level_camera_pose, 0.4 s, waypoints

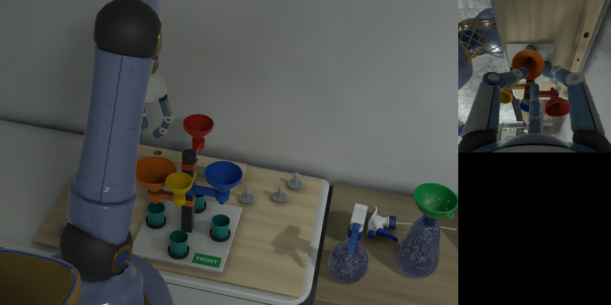R -130 873 1175, 1 100 0, 68 -1 73, 28, tips 0 -21 146, 20 11 147, -20 12 147. Base. Camera 1140, 3 62 78, 100 -5 0
R468718544501600500568499573028t500500500i500500500m500500500 B500500500

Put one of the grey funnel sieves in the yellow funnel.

R444736536500600500568500573020t500502500i497498500m502499500
